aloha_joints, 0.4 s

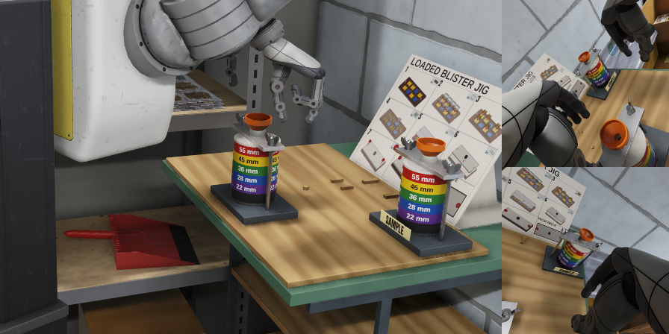R joints 117 34 -109 121 -95 83 -27, 458 -87 255, 0 0 -100, 68 -74 0, 16, tips 15 28 134, 16 73 136, 7 47 80, -11 44 71. L joints 47 47 -38 135 63 -82 24, 530 88 268, 1 0 -100, -55 83 0, 68, tips 12 -9 133, 25 -93 135, 6 -94 135, -11 -93 131. Torso joints 820. Base. Camera -668 -1012 685, 69 63 -34, 69 -72 6
[0.816, 0.826, -0.663, 2.350, 1.099, -1.424, 0.426, 0.66, 0.012, -0.009, 0.133, 0.025, -0.093, 0.135, 0.006, -0.094, 0.135, -0.011, -0.093, 0.131, 2.046, 0.597, -1.907, 2.107, -1.656, 1.453, -0.474, 0.15, 0.015, 0.028, 0.134, 0.016, 0.073, 0.136, 0.007, 0.047, 0.080, -0.011, 0.044, 0.071, 0.820, 0.000, 0.000, 0.000]

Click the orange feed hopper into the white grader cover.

[0.741, 0.951, -0.542, 2.280, 1.162, -1.391, 0.370, 0.65, 0.012, -0.010, 0.134, 0.025, -0.092, 0.135, 0.006, -0.093, 0.135, -0.011, -0.093, 0.131, 2.045, 0.598, -1.908, 2.107, -1.658, 1.452, -0.474, 0.15, 0.015, 0.029, 0.134, 0.016, 0.072, 0.136, 0.007, 0.047, 0.080, -0.011, 0.044, 0.071, 0.820, 0.000, 0.000, 0.000]
